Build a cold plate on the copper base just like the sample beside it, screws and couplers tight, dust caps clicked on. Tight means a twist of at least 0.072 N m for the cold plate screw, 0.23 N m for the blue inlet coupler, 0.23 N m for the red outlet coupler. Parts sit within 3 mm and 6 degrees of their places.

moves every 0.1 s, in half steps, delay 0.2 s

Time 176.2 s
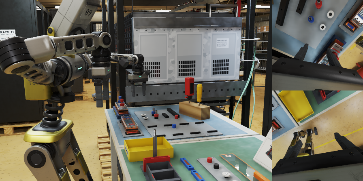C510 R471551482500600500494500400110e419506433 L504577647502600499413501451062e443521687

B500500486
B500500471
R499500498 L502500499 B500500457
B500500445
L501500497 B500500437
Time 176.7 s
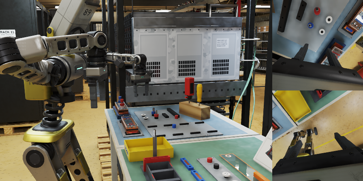C510 R466551479500600500488500401110e414506432 L509577641502600499410501457062e448521685

R497500499 B500500432
B500500430
B500500432
B500500438
B500500446
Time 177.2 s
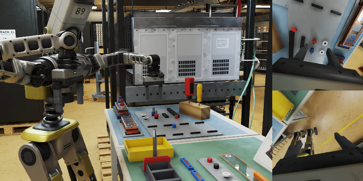C510 R443551466500600500463500407110e382507434 L526577613501600499402501481062e478521672

B500500457
R503500501 B500500471
L501500502 B500500487
R503500501 L500500504
hold
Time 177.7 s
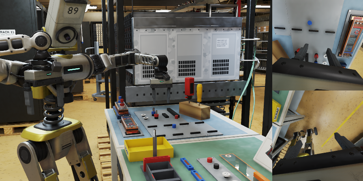C510 R427551462500600500448500414110e359507441 L533577592501600499400501497062e497521657

L500500500
hold
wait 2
L508488509500498500500
L520474522500494500500
L538454542500488500500
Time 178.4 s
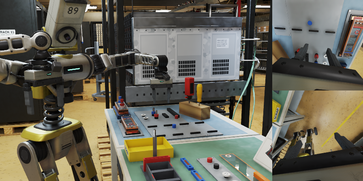C510 R428551462500600500449500414110e359506442 L533578593501600499400501497062e497521657

L557436561501482502500
L573424578501478502500
L581422587501476502500
L586426594502474499500
L586432594502474499500
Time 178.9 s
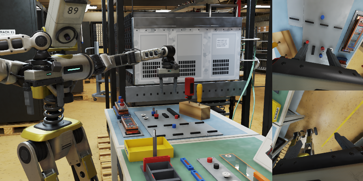C510 R428551462500600500448500414110e359506442 L546563606501600498401500484062e496520658

L585450592503474501500e528462464
L584472588503476501500e533460455
L576486580504478498500
L565498570504480498500
L548500551504486498500
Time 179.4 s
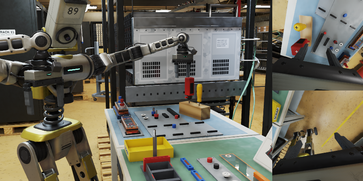C510 R428551462500600500448500414110e359506442 L569548631499600498408499461062e502512650

L531500532504492498500
L516500517504496498500
hold
hold
L502500499
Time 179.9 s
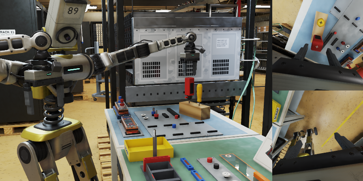C510 R428551462500600500448500414110e359506442 L580547643500600500413499450062e510509637

hold
hold
L500512500
L500524500
L499540503
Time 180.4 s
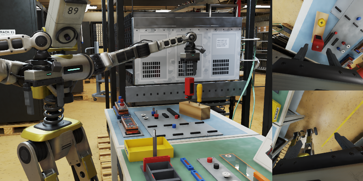C510 R428551462500600500448500414110e359506442 L580547643500600500413500450062e510509637

L499552503
L500560500498500501500
L500560500
L500552500
L500542500
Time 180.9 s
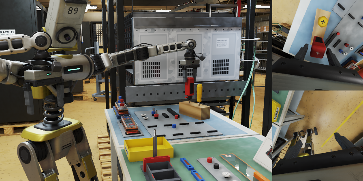C510 R428551462500600500449500414110e359506442 L580559644500600500413500450062e509514642

L500532500
L500524500
L500512500
hold
hold
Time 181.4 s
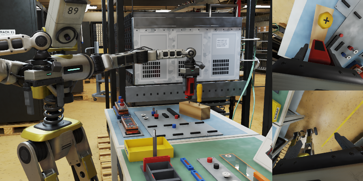C510 R428551462500600500448500414110e359506442 L580570644500600500413500450062e508518644

L500500500500500500460
L500500500500500500460
L500500500500500500460
L500500500500500500490
L500500500500500500490
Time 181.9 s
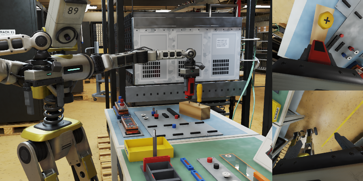C510 R428551462500600500448500414110e359506442 L580571644500600500413500450042e508518644

L500500500500500500490
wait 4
L500482500e503488497
L500460500e501478493
L499436498
L499426498
L499434498
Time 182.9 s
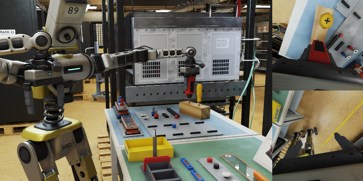C510 R428551462500600500449500414110e359506442 L580567644500600500413500450042e508516643

L497452499
L492472491500502500500
L483490481500504500500
L469498468500508500500
L454498454500512500500
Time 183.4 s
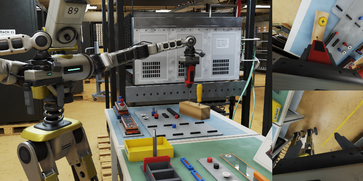C510 R428551462500600500448500414110e359506442 L579552643500600500413500451042e508511641

L442498440500516500500
L430498428498520501500
L419498417499524503500
L413496409499526503500
L409496404498526501500
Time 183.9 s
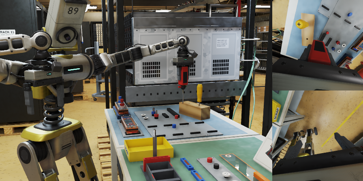C510 R428551462500600500448500414110e359506442 L566552629501600500407501462042e500515653

L407498405498526501500
L407498405499526503500e498492501
L409498404499526503500e507480491
L409498404499526503500
L409498404499526503500
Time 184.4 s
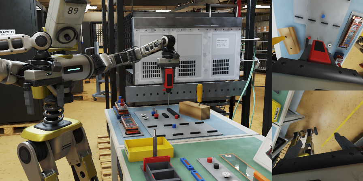C510 R428551462500600500449500414110e359506442 L541552604501600500401501486042e496517657

L409496404498526501500
L410498408500526500500
L419498417501524502500e531454445
L429498426499520503500e526456445
L443502439499516503500e524466448
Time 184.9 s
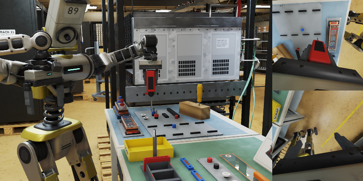C510 R428551462500600500448500414110e359506442 L516552578501600500401501511042e503509648

L456506454498512501500e517474458
L471512467498508501500
L482516479498506501500
L492510491
hold
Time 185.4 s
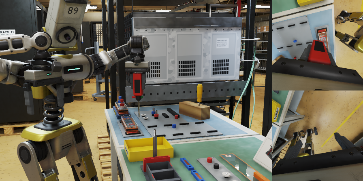C510 R428551462500600500448500414110e359506442 L502554564500600500403500525042e508501636

L500498500
hold
B500500501
B500500508
B500500522
B500500538
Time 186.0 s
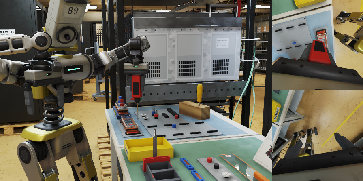C510 R428551462500600500449500414110e359506442 L501555563500600499403500525042e509501635

R503500501 B500500551
L499498503 B500500560
B500500566
B500500569
B500500568
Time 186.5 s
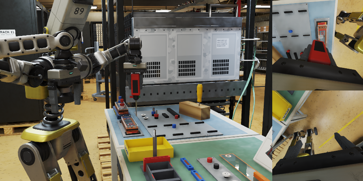C510 R445551467500600500465500406110e378506436 L499555580500600499400500508042e496501650

B500500562
L500498500 B500500553
B500500541
B500500527
B500500512
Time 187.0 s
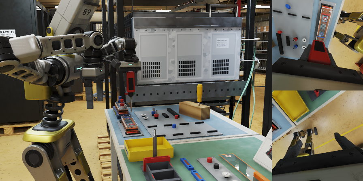C510 R466551479500600500488500401110e409505432 L492555601500600499401500484042e472501669

R497500499 L501498497
hold
hold
hold
L498504501
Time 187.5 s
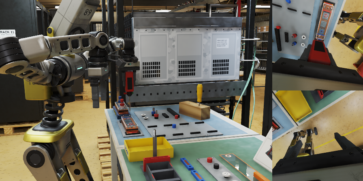C510 R468551480500600500491500400110e416506432 L491555603500600500402500481042e467501671

L497510499
hold
hold
hold
L501504497503502501500
L501510497
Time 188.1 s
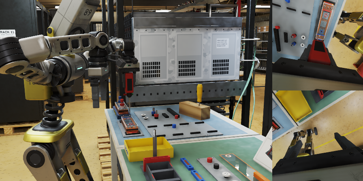C510 R469551481500600500491500400110e416506432 L491557603500600499402500481042e467502672

L501512497
L500512500
L500510500
L500506500
L500506500
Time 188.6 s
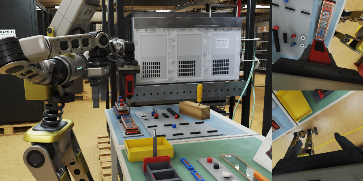C510 R469551481500600500491500400110e416506432 L491560603500600501402500482042e468502671

L500508500
L500508500
L500510500
L500512500
hold
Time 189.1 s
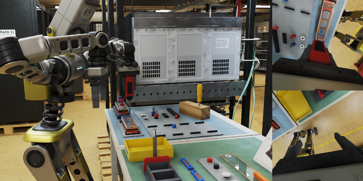C510 R468551481500600500491500400110e416506432 L491561603500600501402500482042e469503671

L501514502
hold
hold
hold
hold
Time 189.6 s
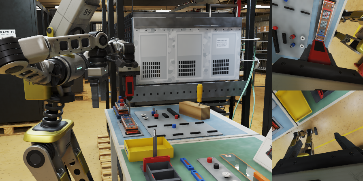C510 R468551480500600500491500400110e416506432 L491561603500600501402500482042e469503671

hold
L501514502
hold
L500514500
hold
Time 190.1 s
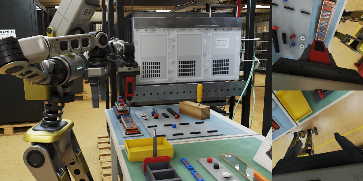C510 R468551480500600500491500400110e416506432 L491562603500600501402500482042e469503671

hold
L501514502
hold
hold
hold
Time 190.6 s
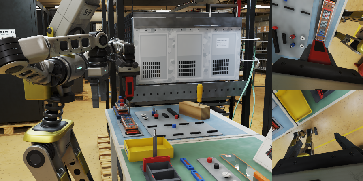C510 R468551480500600500491500400110e416506432 L491562602500600501402500482042e469503671

L500514500
hold
hold
L501514502
hold
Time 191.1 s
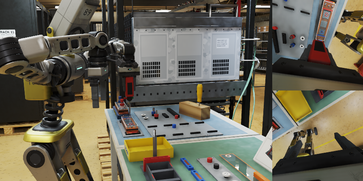C510 R468551480500600500491500400110e416506432 L491562602500600501402500482042e469503671

hold
hold
L501514502
hold
hold
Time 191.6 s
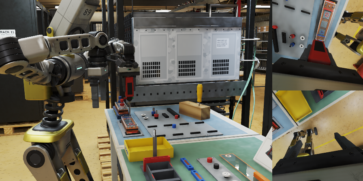C510 R468551481500600500491500400110e416506432 L491562603500600500402500479042e469503671

hold
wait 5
L500510500500502500500
L500506500500498500500
L500504500
L500500500500496500500
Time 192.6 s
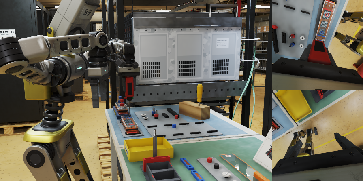C510 R468551481500600500491500400110e416506432 L491562603500600501402500480042e469503671

L500494500
L500488500
L500482500
L500482500
L500488500
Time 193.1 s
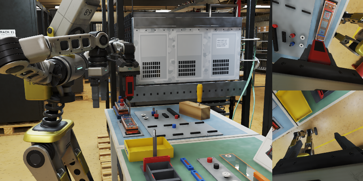C510 R469551481500600500491500400110e416506432 L491561603500600501403500478042e469503671

hold
hold
L500498485
L498496464
L498494435500502500500e541468448
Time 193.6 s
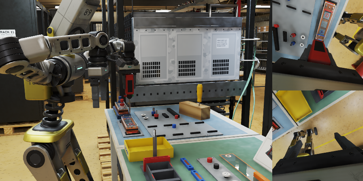C510 R469551481500600500491500400110e416506432 L491559602500600501403500478042e468502671

L499492411498504501500e551460426
L497492397e554462409
L495492393497502499500e551470402
L496494395499504498500e544476400
L497496403e535484404
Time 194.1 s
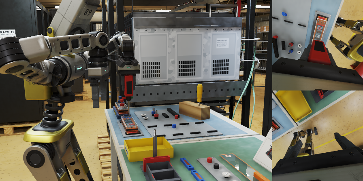C510 R469551481500600500491500400110e416506432 L490558581499600501402500479042e480494654

L497498427498502501500e522492430
L497498453e512496458
L499498478e505498481
hold
hold
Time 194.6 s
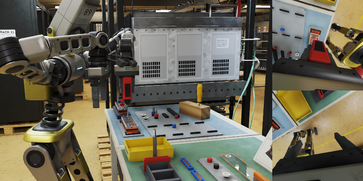C510 R469551481500600500491500400110e416506432 L489557561500600500402500482042e488490632

hold
L501504502
L503510503
L503512501
L500510500
L500508500
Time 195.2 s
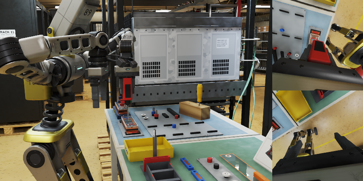C510 R469551481500600500491500400110e416506432 L490558561500600500402500482042e488491632

L500508500
L500508500
L500508500499500498500
L500510500
L502512499
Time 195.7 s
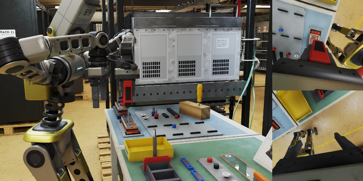C510 R469551481500600500491500400110e416506432 L490561561499600500402499482042e489492632

L502514499
hold
hold
L503514501
hold
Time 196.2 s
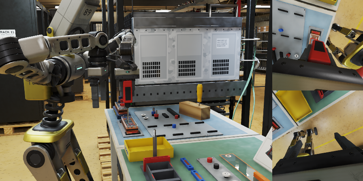C510 R468551481500600500491500400110e416506432 L490561561500600500402500481042e489492631

hold
L502516499
hold
hold
hold
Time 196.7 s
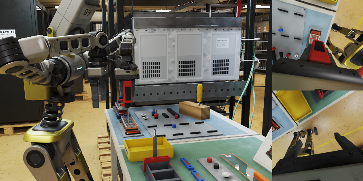C510 R468551481500600500491500400110e416506432 L490561561500600500402500481042e489492631

hold
hold
hold
L503516501
hold
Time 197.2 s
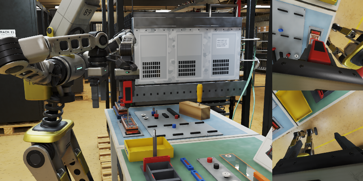C510 R468551481500600500491500400110e416506432 L490561561500600500402500482042e489492631

hold
hold
hold
hold
L502516499
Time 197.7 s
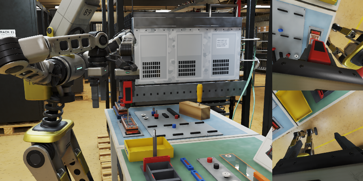C510 R468551481500600500491500400110e416506432 L490562561500600500402500481042e489492631

hold
hold
hold
hold
hold
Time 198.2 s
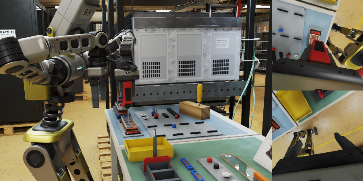C510 R468551481500600500491500400110e416506432 L490562561500600500402500481042e489492631

hold
hold
hold
hold
hold
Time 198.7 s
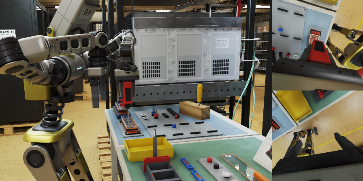C510 R468551481500600500491500400110e416506432 L490562561500600500402500480042e489492631

hold
hold
hold
L503510501500504500500
L503506501500500500500
L501502502499498498500
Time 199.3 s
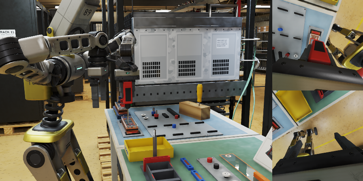C510 R468551481500600500491500400110e416506432 L490562561500600500402500479042e489492631

L500500500499498498500
L500494500
L502488499
L502480499
L500480500
